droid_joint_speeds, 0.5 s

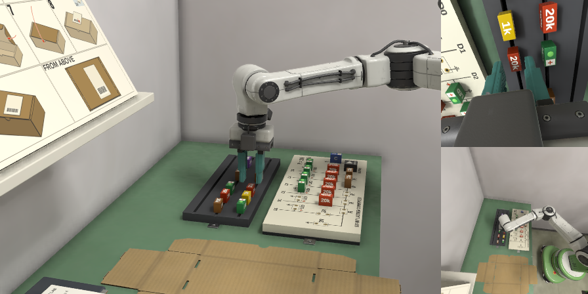R joints 59 87 -96 91 86 -84 -57, 885 -207 41, 0 0 -100, 100 0 0, 29. Torso joints 362. Base. Camera 615 1076 530, 25 -92 -30, -97 -26 0

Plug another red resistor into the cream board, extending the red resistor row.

[-0.01, -0.08, -0.05, -0.04, -0.08, 0.05, -0.03, 0.70, 0.000, 0.000, 0.000, 0.000]
